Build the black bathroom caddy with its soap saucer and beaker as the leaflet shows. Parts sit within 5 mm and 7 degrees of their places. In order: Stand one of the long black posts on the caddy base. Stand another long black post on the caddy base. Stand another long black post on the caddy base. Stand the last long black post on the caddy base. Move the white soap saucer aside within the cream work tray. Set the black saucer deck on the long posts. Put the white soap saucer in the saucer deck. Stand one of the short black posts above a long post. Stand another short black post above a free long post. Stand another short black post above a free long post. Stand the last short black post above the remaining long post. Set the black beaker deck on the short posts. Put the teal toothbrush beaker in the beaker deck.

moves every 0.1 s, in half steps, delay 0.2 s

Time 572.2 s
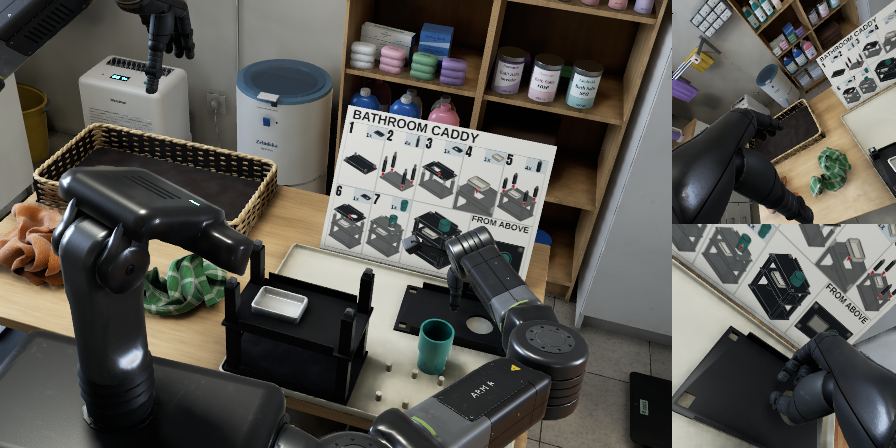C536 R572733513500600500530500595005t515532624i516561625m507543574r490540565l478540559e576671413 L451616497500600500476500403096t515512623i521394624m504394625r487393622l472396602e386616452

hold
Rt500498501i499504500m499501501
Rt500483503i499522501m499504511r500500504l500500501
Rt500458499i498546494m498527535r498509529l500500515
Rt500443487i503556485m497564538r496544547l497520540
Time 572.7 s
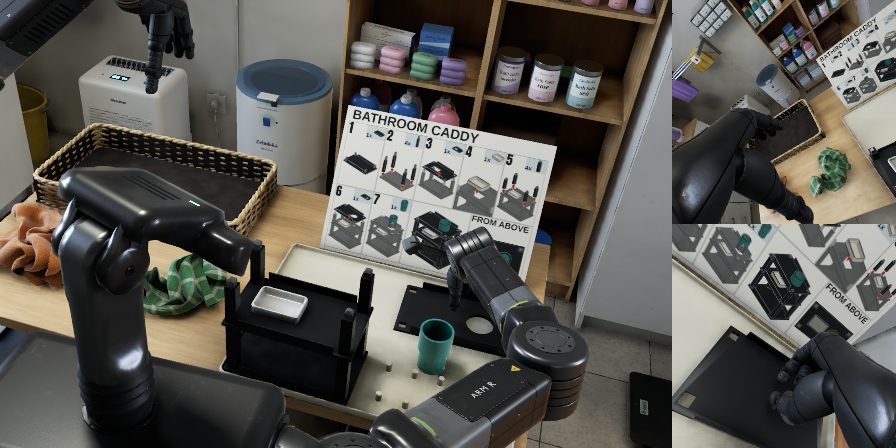C536 R572733513500600500530500595008t515530625i515563626m506544575r490540566l479539560e576671413 L451616497500600500476500403096t515512623i521394624m504394625r487393622l472396602e386616452

Rt500452481i503541484m498577519r495578535l492562538
Rt498472484i505520490m500554500r496578507l488582507
Rt500489491i504510493m501524494r502542493l493559486
Rt501496496m501510495r503517492l500524484
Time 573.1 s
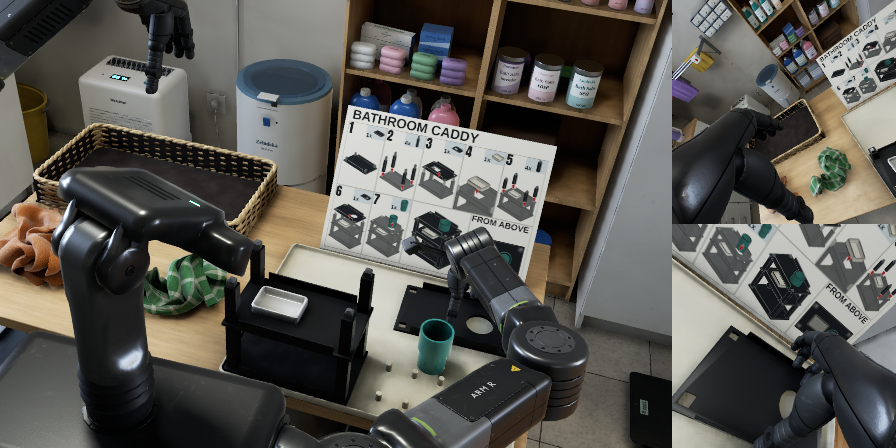C536 R572733513500600500530500595096t515475616i517620614m503603617r486582615l475562602e576671413 L451616497500600500476500403096t515512623i521394624m504394625r487393622l472396602e386616452

Rr502507496l501508491
R499508498500498500500t501502502i501500500m500501500r501501501l502502498
R499526496500496500500t500504503i500497502m500497502
R498538494t500502501i500498502m500498502r500498502l501500500
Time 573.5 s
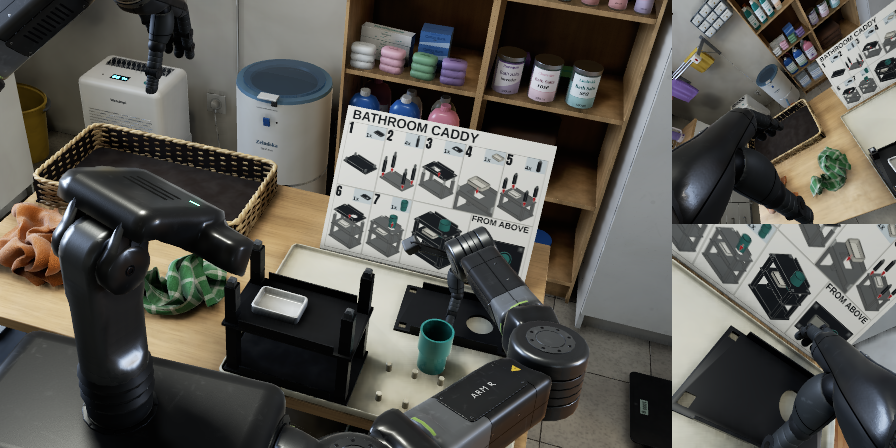C536 R572734513500600500530500595096t515464607i521629607m504630608r487629606l470623586e576671413 L451616497500600500476500403096t515512623i521394624m504394625r487393622l472396602e386616452

R498538497t500503502i500499501r500499501l500499501
R499530498t500509506i500496502m500498501r500499500
Rt500501501i501500500m500500501
R499502498t500504502i500497502m500498501
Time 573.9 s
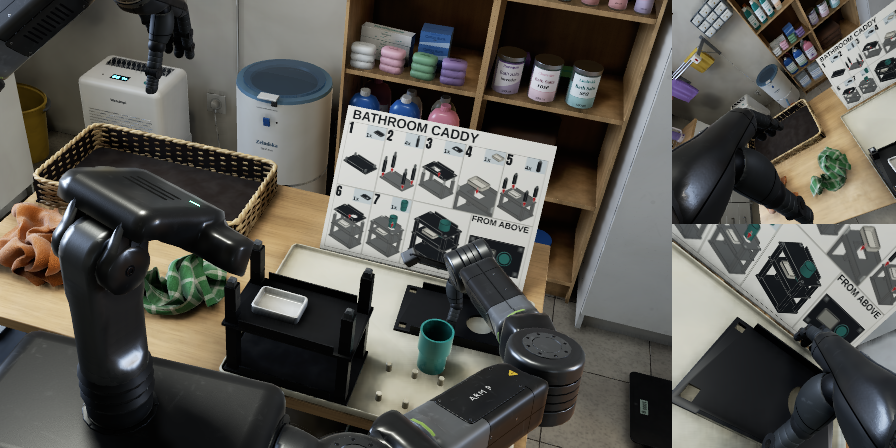C536 R572741513500600500528500596096t515468610i521627609m504627611r488627609l471621588e575675413 L451616497500600500476500403096t515512623i521394624m504394625r487393622l472396602e386616452

Rt500496498i500501500m500499501
Rt500500501
Rt500498499i500500501m500499501r500498502l501497503
Rt500505504i500494506m500493506r500493506l501492507
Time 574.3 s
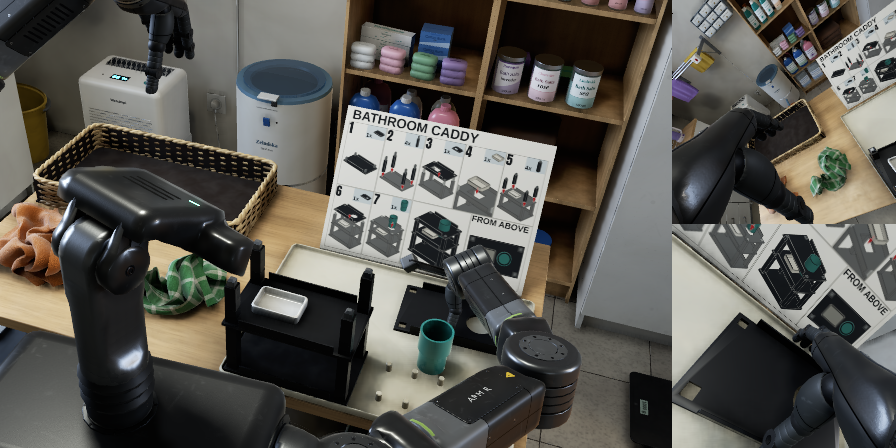C536 R572742513500600500528500596096t515470612i521625610m504626612r488626608l471620589e575675413 L451616497500600500476500403096t515512623i521394624m504394625r487393622l472396602e386616452

Rt500509506i500488509m500489509r500488509l501488510
Rt500510506i500486509m500488508r500488508l500495504
Rt500504503i500493504m500495502r500496502
Rt500508503i500493502m500498498r500497501
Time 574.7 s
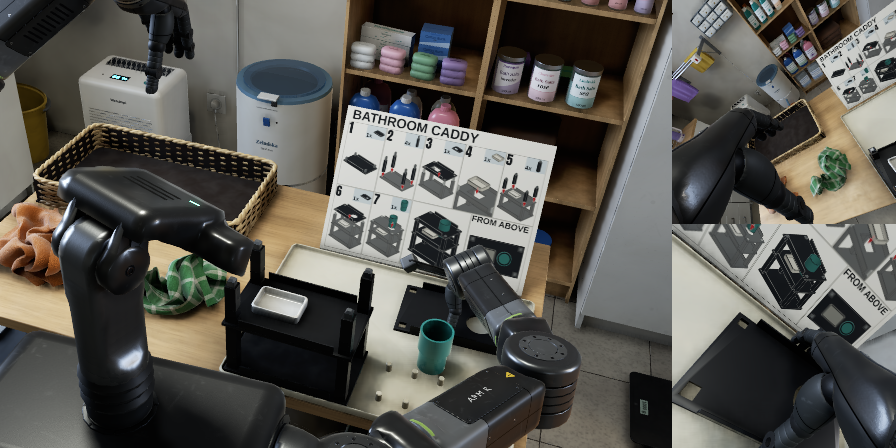C536 R572742513500600500528500596096t515474615i521620616m504619619r488619615l472608600e575675413 L451616497500600500476500403096t515512623i521394624m504394625r487393622l472396602e386616452

Rt500523508i500488503m500496499r500496501
Rt501533510i499483505m500493501
Rt500529509i499482506m500491502r500494502
Rt500534508i499477508m500486504l500499500
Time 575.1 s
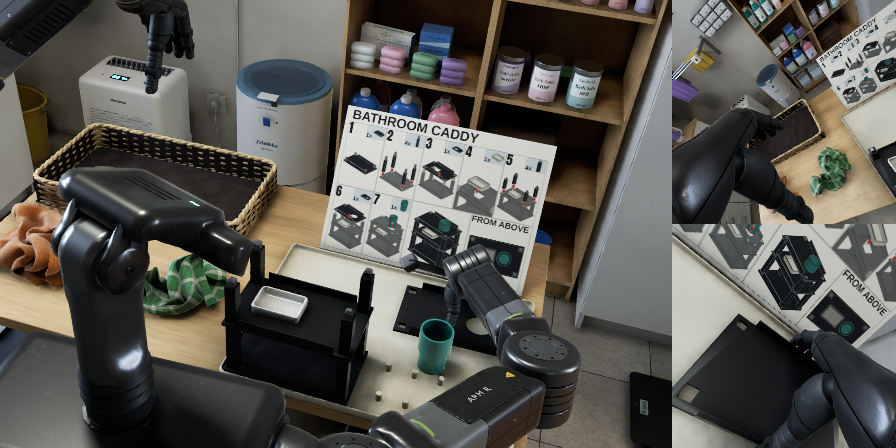C536 R572742513500600500528500596096t516477617i521618616m504618618r487618615l472608600e575675413 L451616497500600500476500403096t515512623i521394624m504394625r487393622l472396602e386616452

Rt499534508r501495502
Ri500478508
Rt498534508
hold
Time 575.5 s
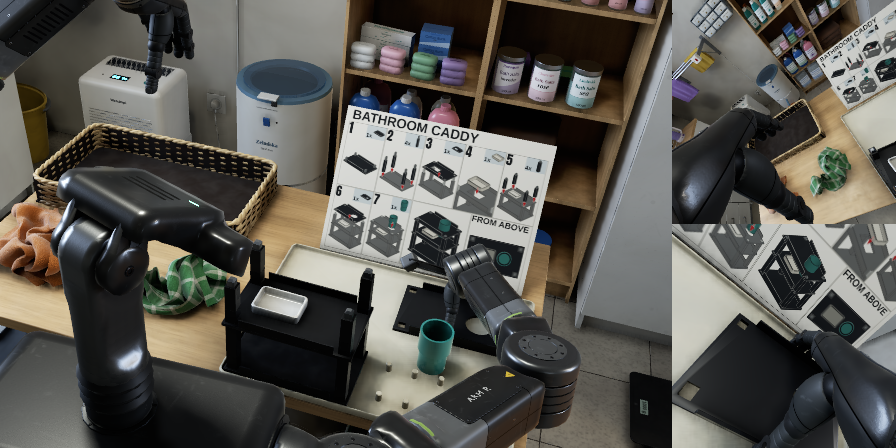C536 R572742513500600500528500596096t517477617i521618617m504617619r487617616l473604602e575675413 L451616497500600500476500403096t515512623i521394624m504394625r487393622l472396602e386616452

R499488498e501488502
R500466497
R499432498
R499396498
R498378497t497533507l499503498
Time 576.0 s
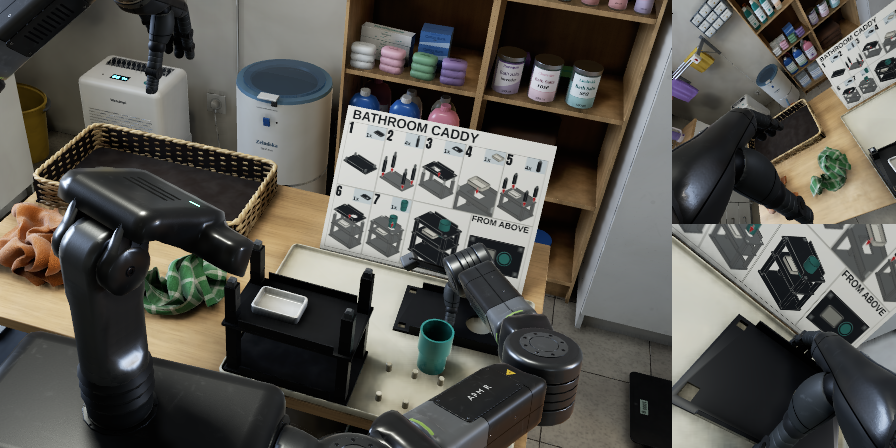C536 R572739513500600500529500596096t516477617i521617618m504617619r488617616l473604602e577672412 L451616497500600500476500403096t515512623i521394624m504394625r487393622l472396602e387616452

R497372500e505446496
R494376499e500446500
R490378497e499448498
R477384490e499450496
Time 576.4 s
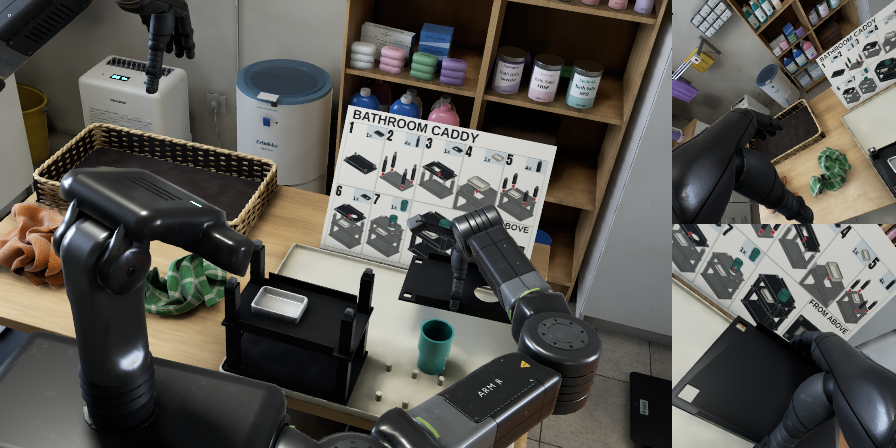C536 R572716513500600500529500596096t516477617i521617618m504617619r488617616l473604602e578661411 L451616497500600500476500403096t515512623i521394624m504394625r487393622l472396602e386616452

R458392482e498452497
R434406473e498458497
R413428463e496462498
R400454459
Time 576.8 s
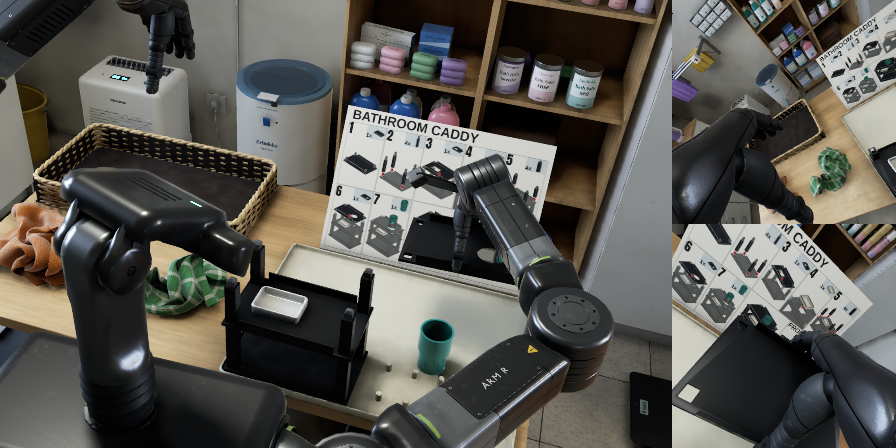C536 R567694511500600500529500596096t516477617i521618617m504617619r488617616l473604602e578652410 L451616497500600500476500403096t515512623i521394624m504394625r487393622l472396602e386616452

R393472456500502500500
R389484454
R389488454
R389488454498500501500e477476520
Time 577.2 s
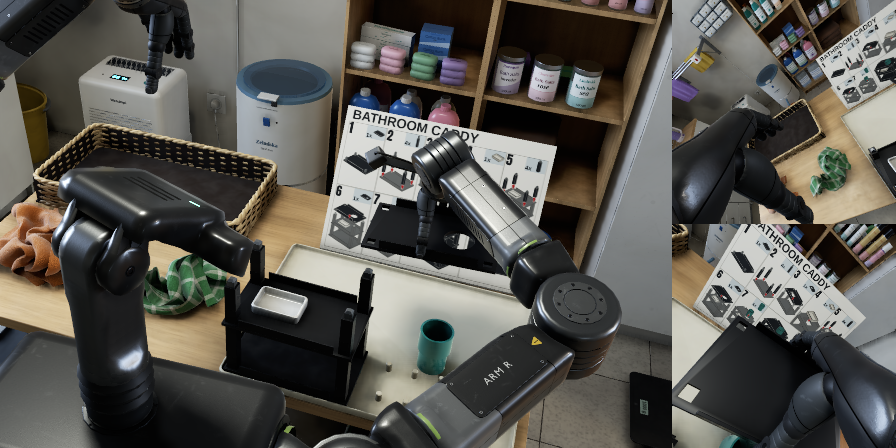C536 R547686502500600501529499596096t516477617i521618617m504617619r488617616l473604602e578648410 L451616497500600500476500403096t515512623i521394624m504394625r487393622l472396602e386616452

R392486455498502501500
R392486455
R389488454m501486503r501494502
R393488456500502500500
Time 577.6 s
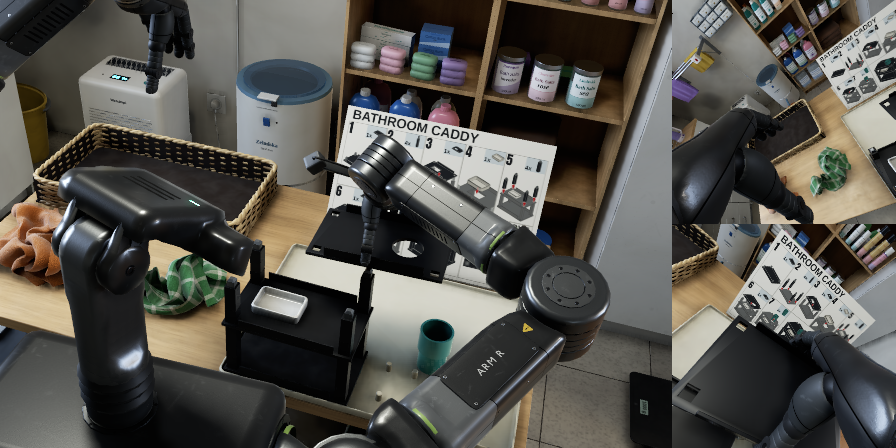C536 R525684493500600500531500595096t516477617i521618617m504617619r488617616l473605602e572643414 L451616497500600500476500403096t515512623i521394624m504394625r487393622l472396602e386616452

R395488455e450474536
R415498462
R445516474
R475524487
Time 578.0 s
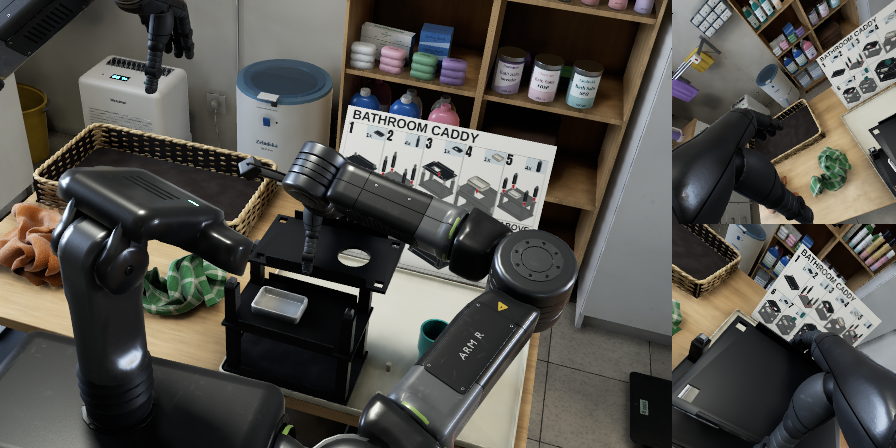C536 R503683485500600501531499595096t516477617i521617618m504617619r488617616l473605602e563639422 L451616497500600500476500403096t515512623i521394624m504394625r487393622l472396602e386616452

R494514495
hold
hold
hold
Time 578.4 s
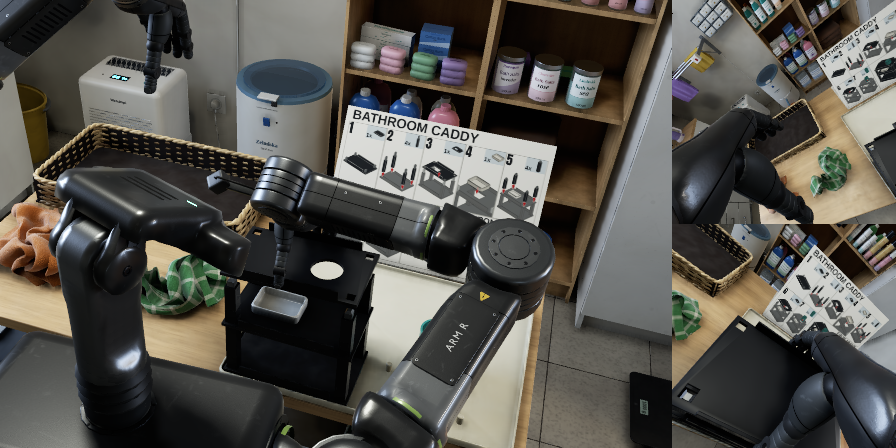C536 R498687483500600500532500595096t516477617i521618618m504617619r488617616l473605602e561641423 L451616497500600500476500403096t515512623i521394624m504394625r487393622l472396602e386616452

hold
hold
R500496497
hold
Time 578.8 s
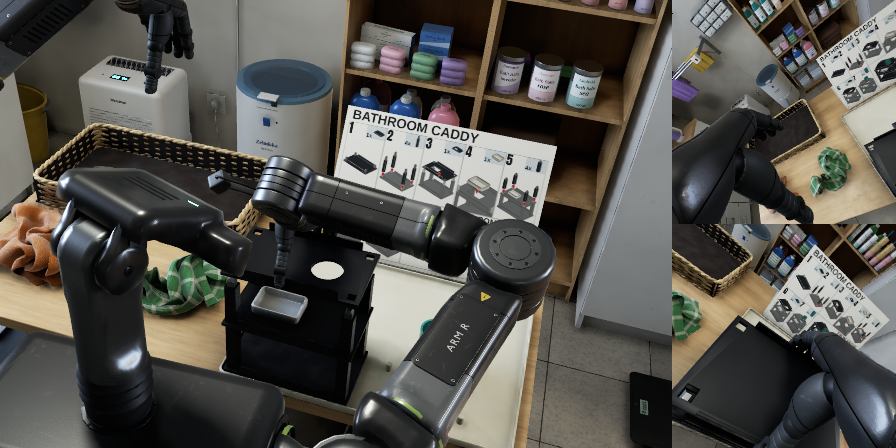C536 R498687483500600500531500595096t516477617i521617618m504617619r488617616l473605601e562641423 L451616497500600500476500403096t515512623i521394624m504394625r487393622l472396602e386616452

hold
R500498497
R502504496501500502500
R502508496502500503500t497532508i500479507r500493503
R501508494502500506500
R501506494
R500506497
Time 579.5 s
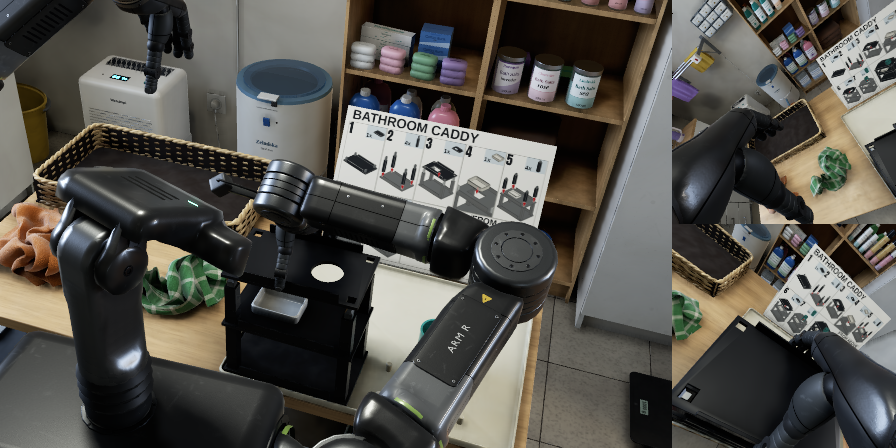C536 R498688482498600501531500595096t515477617i522617618m504617619r488617616l473606601e563642423 L451616497500600500476500403096t515512623i521394624m504394625r487393622l472396602e386616452

R499508498
R499508498
R500508497
R500508497
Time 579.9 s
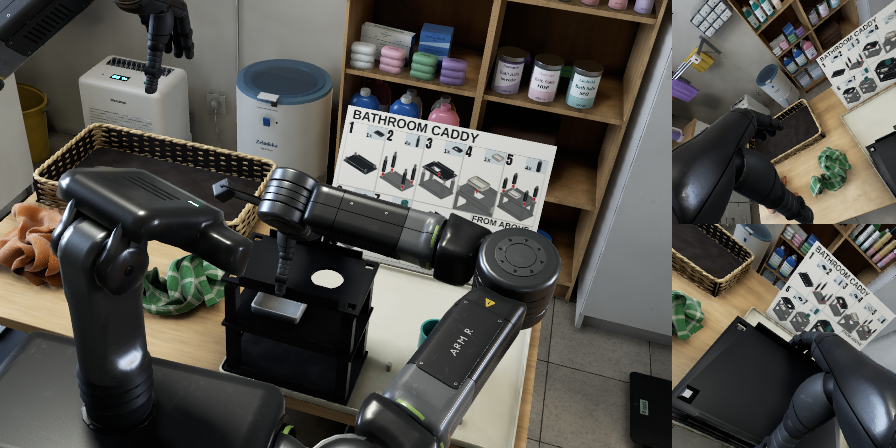C536 R498691482497600501531500595096t515477617i522617618m504617619r488617616l473606601e563644423 L451616497500600500476500403096t515512623i521394624m504394625r487393622l472396602e386616452

R500508497t499532508i499480507
R500508497
R500506497
R500504497
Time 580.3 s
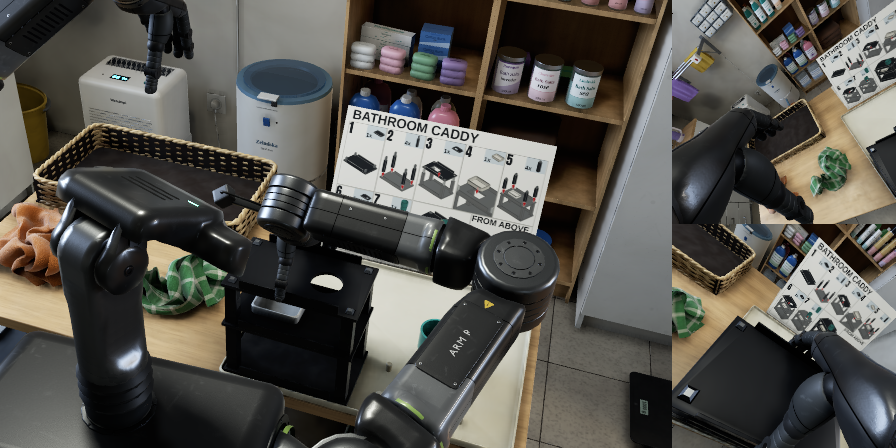C536 R498693482497600501531500595096t515476617i521617618m504617619r488617616l473606601e564645423 L451616497500600500476500403096t515512623i521394624m504394625r487393622l472396602e386616452

hold
hold
R500496497500500500500
hold
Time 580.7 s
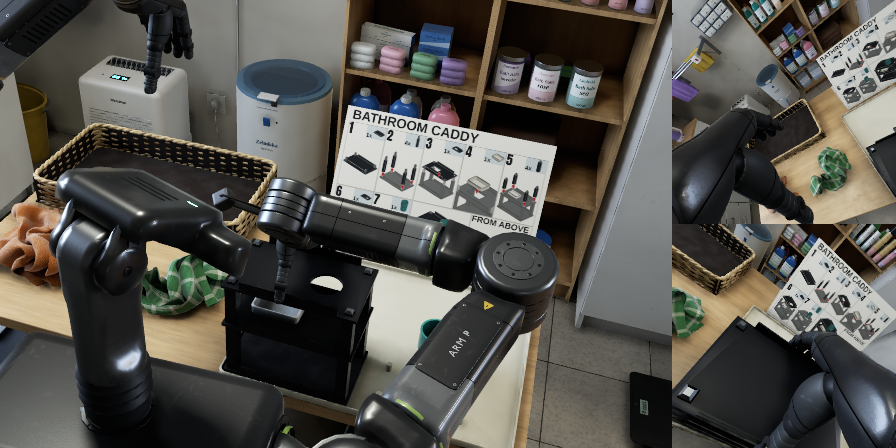C536 R498694482497600502531499595096t515476617i521617618m504617619r488617616l473606601e564645423 L451616497500600500476500403096t515512623i521394624m504394625r487393622l472396602e386616452

hold
hold
hold
hold
R500498497t501519506i499489504m500493502r500496501
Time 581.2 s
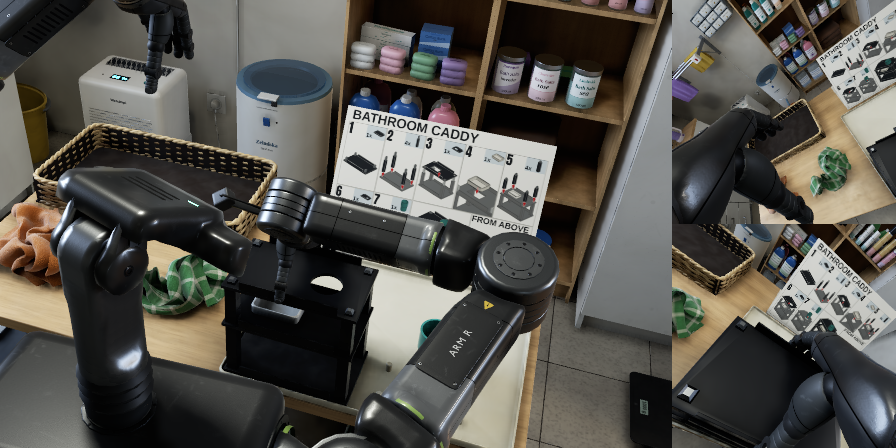C536 R498694482497600502532499595096t515476617i521617618m504616619r488617616l473606601e564645423 L451616497500600500476500403096t515512623i521394624m504394625r487393622l472396602e387616452

Rt500502500i500499500m500499500r500499500l500501500
Rt498499499i500501499m500501499r500501499
Rt500498499i500501500m500501499r500501499l500502499
Rt499497498i500501499m500501498r500502499l500503498
Rt498497498i500501499m500502498r500502498l500503498
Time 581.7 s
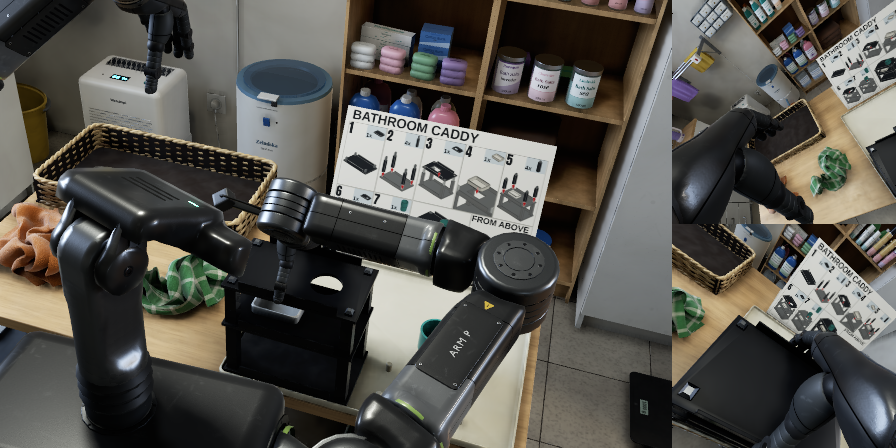C536 R498694482497600502531499595096t516476616i521620616m504619618r488619615l472606601e564645423 L451616497500600500476500403096t515512623i521394624m504394625r487393622l472396602e386616452

Rt497493494i500507493m500508493r500508494l500508494
Rt499494495i500506494m500506495l499512489
Ri500504496m500504497r500504496l499509492
Rt501500500r500501499
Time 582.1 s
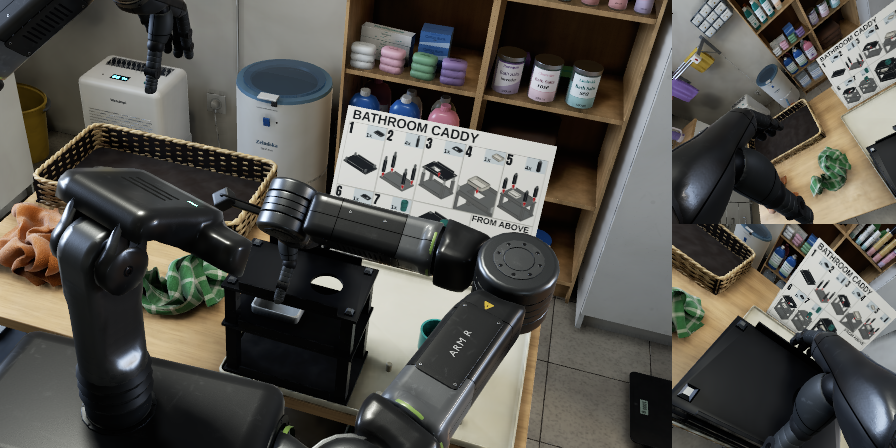C536 R498694482497600502532499595096t514469612i521624612m504624613r488624611l472613596e564645423 L451616497500600500476500403096t515512623i521394624m504394625r487393622l472396602e386616452

Ri500499500l499504496
R500496497l499503497
Ri500500501
hold
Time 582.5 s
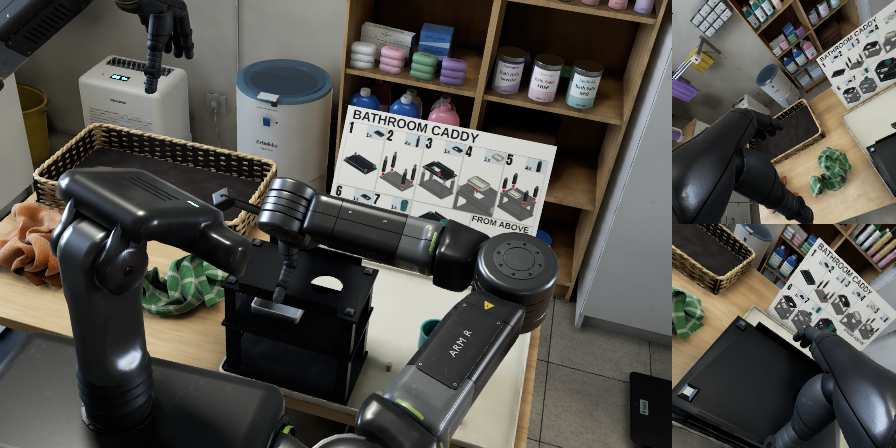C536 R498694482497600502531499595096t515468611i521625610m504626612r487627608l471621589e564645423 L451616497500600500476500403096t515512623i521394624m504394625r487393622l472396602e386616452

R500486497
R500466497
R514454502500494500500
R542458508499486498500
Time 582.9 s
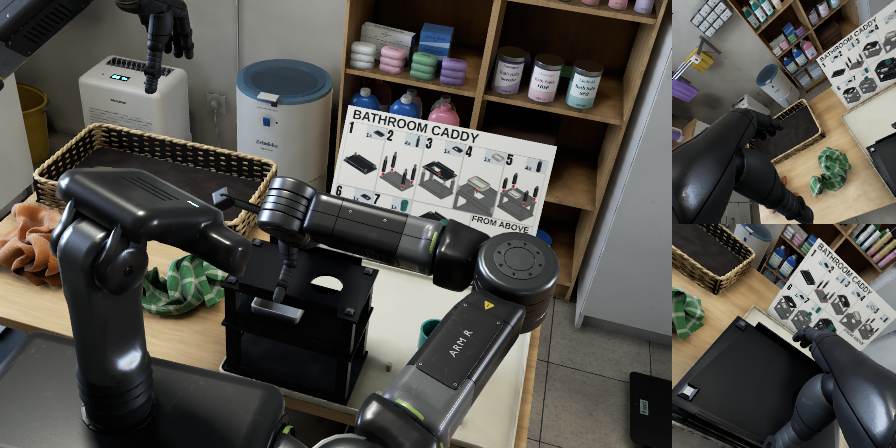C536 R498692482497600502532499595096t515468611i521626611m504626612r487627608l470622588e564644423 L451616497500600500476500403096t515512623i521394624m504394625r487393622l472396602e386616452

R571478516499480498500
R591500520499476498500
R600516521499476498500e560526444
R603522522500476497500
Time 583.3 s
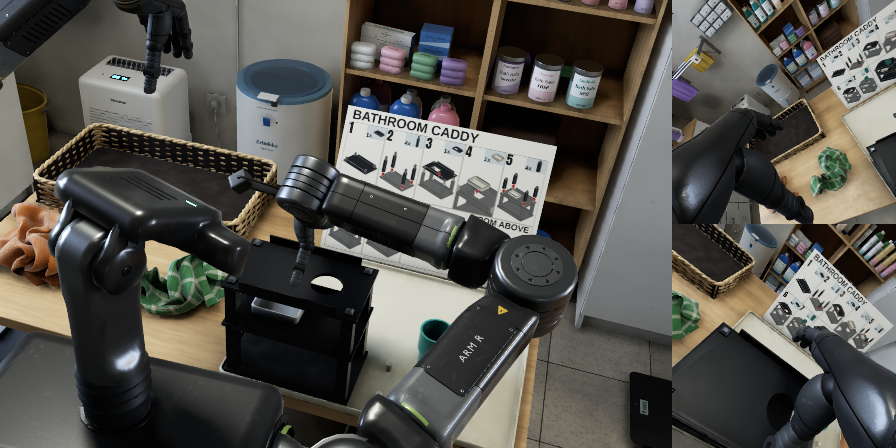C536 R508686485498600501521500598096t515468611i521626611m504626612r487627608l470622588e572645415 L451616497500600500476500403096t515512623i521394624m504394625r487393622l472396602e386616452

R597524521502476499500
R594528521502476499500
R590536519500476497500
R579544517500478497500
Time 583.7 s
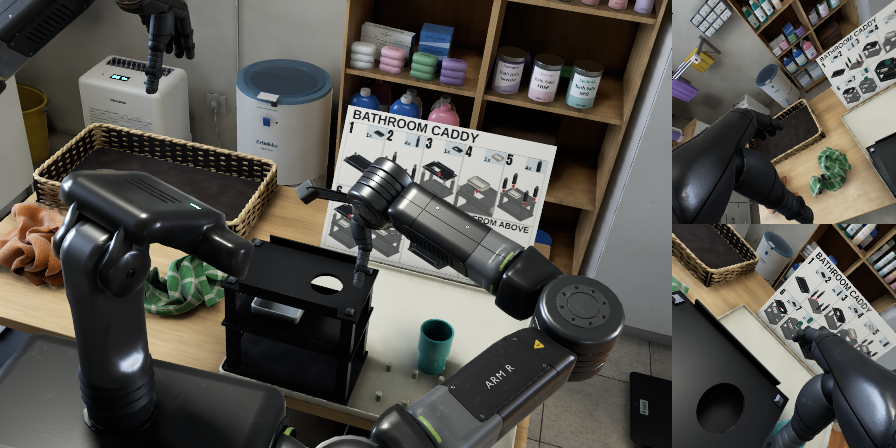C536 R528691490499600500504500600096t515468611i521626611m504626612r487627608l470622588e582652405 L451616497500600500476500403096t515512623i521394624m504394625r487393622l472396602e387616452

R565554516500482497500e516526478
R551562511e511524484
R538566506500496500500
R525570503500498500500
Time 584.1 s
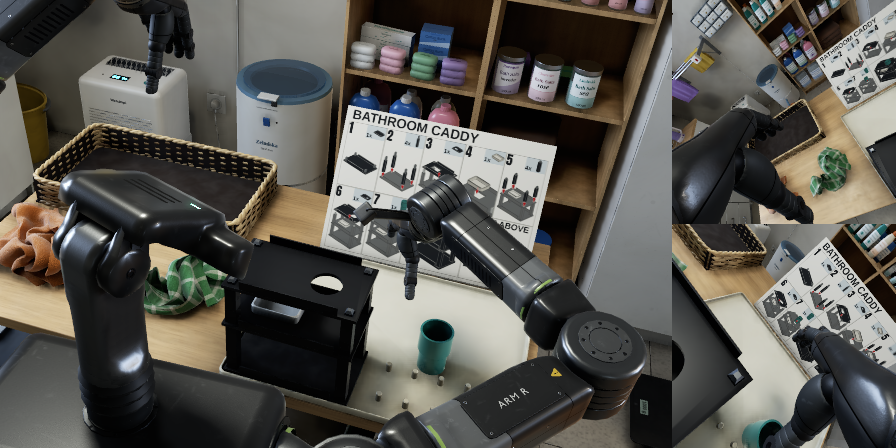C536 R543699493500600500491500600096t515468611i521626611m504626612r487627608l470622587e585656401 L451616497500600500476500403096t515512623i521394624m504394625r487393622l472396602e387616452

R512562503
R506554501
R502538499
R499516498
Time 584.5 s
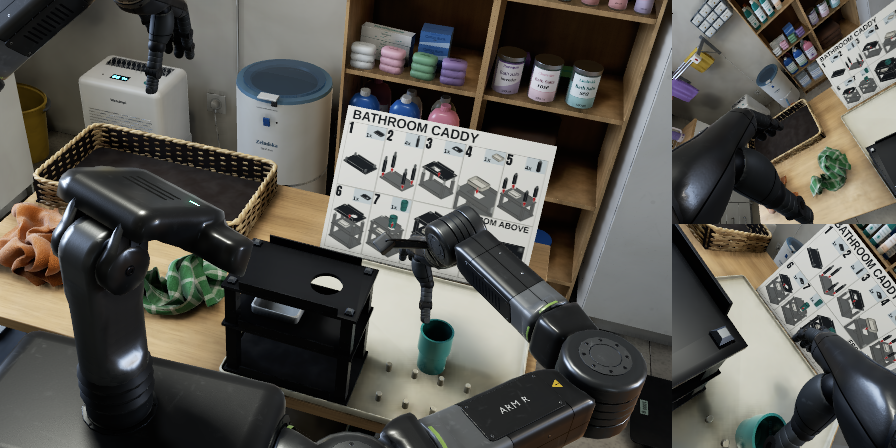C536 R549714494500600500489500599096t515468611i521626611m504626612r487627608l470622587e586663399 L451616497500600500476500403096t515512623i521394624m504394625r487393622l472396602e386616452

hold
hold
hold
hold
hold
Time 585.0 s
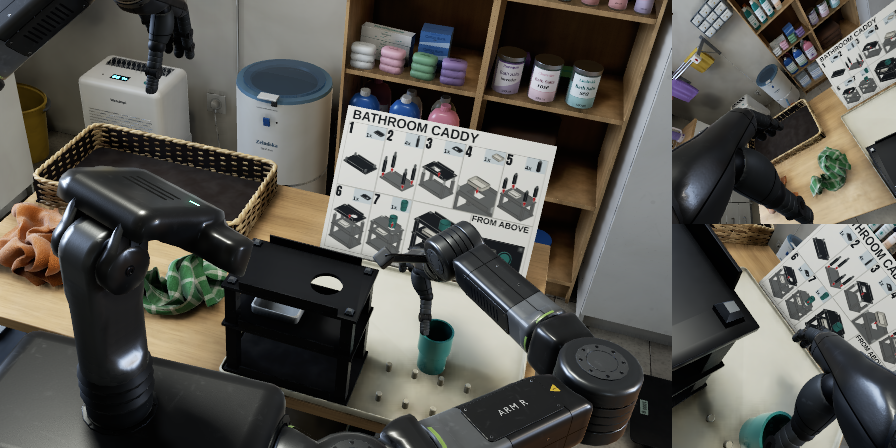C536 R549718494500600500489500599096t515468611i521626611m504626612r487627608l470622587e586664399 L451616497500600500476500403096t515512623i521394624m504394625r487393622l472396602e386616452

R496496498
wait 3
Ri500499500
Rt500504503i501495504m500497502r500493503l500499501
Rt500510508i502489509m501491507r499464508l501482514
Rt499516510i502485511m502485511r501424487l505445516
Rt500516508i501486508m502484510r502428462l508424489
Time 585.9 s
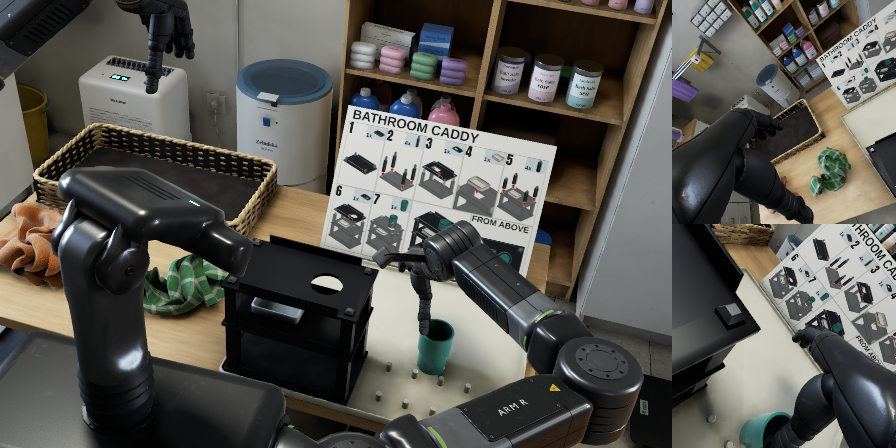C536 R549718494500600500489500599096t515470613i522623614m504624613r487621611l470620589e586664399 L451616497500600500476500403096t515512623i521394624m504394625r487393622l472396602e386616452

Rt501510505i501490505r503458456l506442459
Rr501489471l503475459
Ri500498501m500498501r501498488l501497482
hold
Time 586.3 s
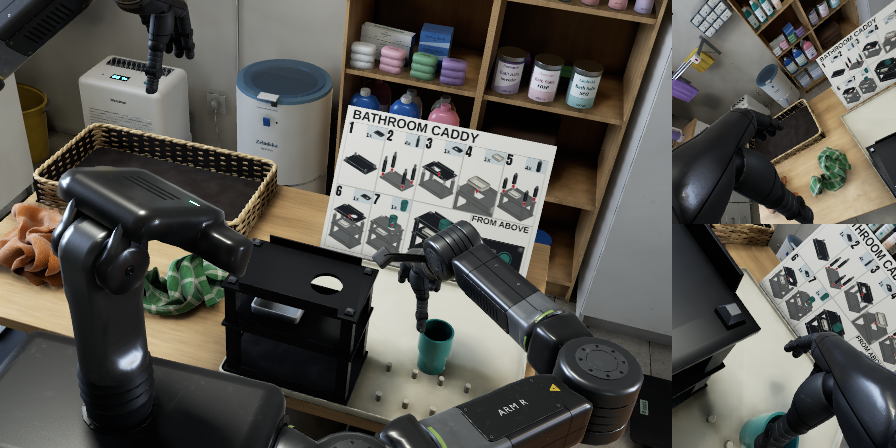C536 R549718494500600500489500599096t515487623i524607624m506607624r489541575l478539572e586664399 L451616497500600500476500403096t515512623i521394624m504394625r487393622l472396602e386616452

Rr500500498l501500498
R500488497t500505501i500495501m500494500l500500496
R505470491t499511501i500490501m500489500r500500499l500500497
R522464476t499513501i500488500m500488500
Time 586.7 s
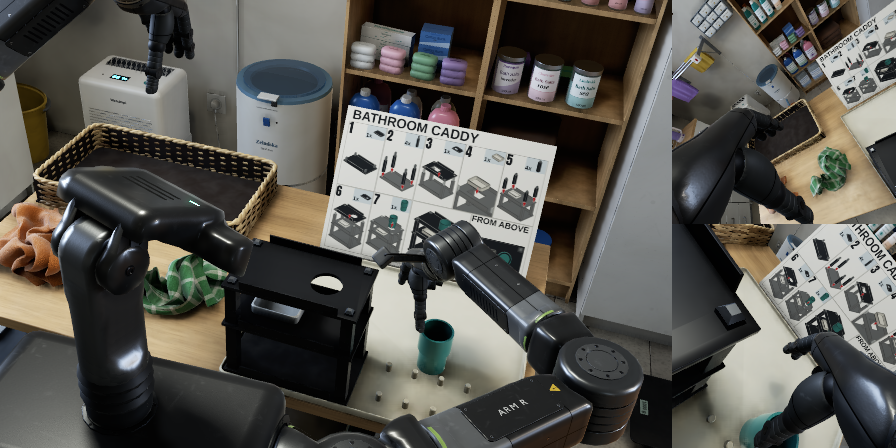C536 R549718494500600500489500599096t516487623i524605624m506606625r490540567l479539562e586664399 L451616497500600500476500403096t515512623i521394624m504394625r487393622l472396602e386616452

R543482451t500509503i500497501m500497501r500500499l500500499
R550504444t500497500i500499500m500499500e528498438
R539524455t500497499i500498500m500498500l501500500e519502455
R520526477i500498499r500500501
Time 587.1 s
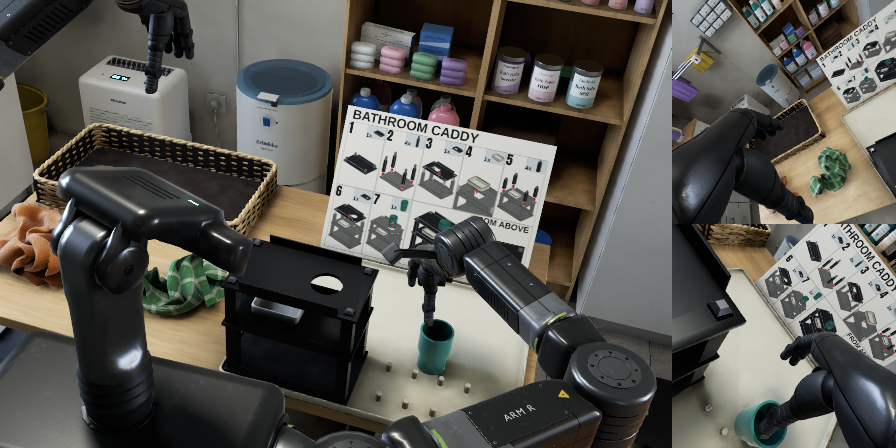C536 R555714488500600500489500599080t515501626i524596626m506596626r490540566l478539559e590663390 L451616497500600500476500403096t515512623i521394624m504394625r487393622l472396602e386616452

R504516492t500502499i500499500m500498500
Rt500503500i500499500m500498500
Rt501517501i500491500m500491499r500500498l500500498
Rt500502500i500499500m501500500r500500499l500501500
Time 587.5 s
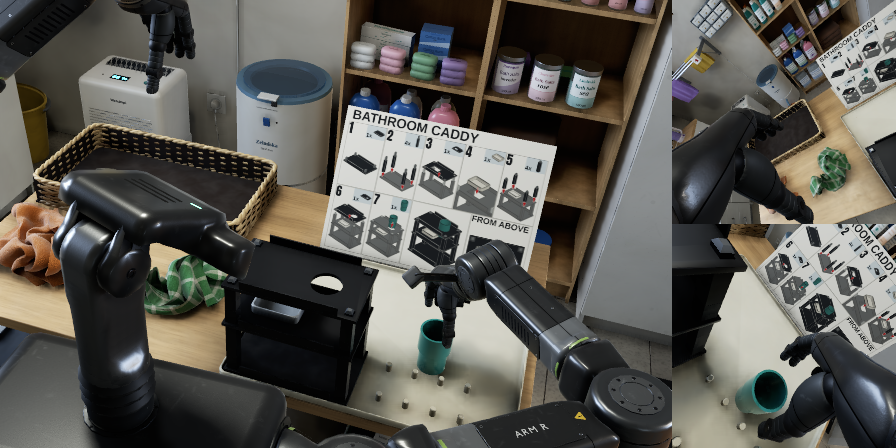C536 R559718484500600500489500599080t515498624i523593625m506593625r490540566l479539560e591664387 L451616497500600500476500403096t515512623i521394624m504394625r487393622l472396602e387616452

R499498498i500502500m500503500r500500501l500500501
R499516498r500500501l500500501
R496536498
R496546498
